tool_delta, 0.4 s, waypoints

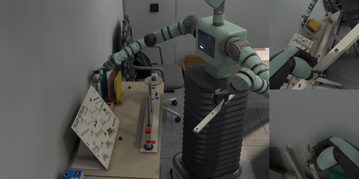R -285 942 1790, -12 53 -84, -99 0 15, 15, tips 13 27 104, 20 55 105, 4 55 103. L 365 814 1254, 0 100 0, 80 0 -60, 17, tips 12 -27 106, 18 -56 105, 4 -57 107. Base. Camera 1146, -2 49 87, 100 4 0

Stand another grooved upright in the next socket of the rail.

R544490474500500501485t500512496i499494498m499495498 L500500499500500500486t501485496i500507498m500508497 B500500500
